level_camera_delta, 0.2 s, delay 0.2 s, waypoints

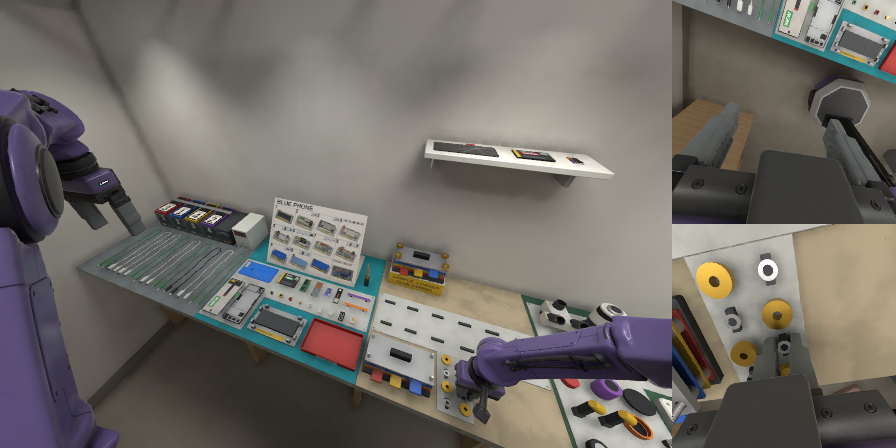R 357 747 214, 0 100 0, 94 0 -34, 15. L -479 297 390, 0 100 0, 98 0 -21, 94. Base. Camera 765, 0 60 80, 100 0 0

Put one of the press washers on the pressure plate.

R498447501499501499498 L500500500 B500500500
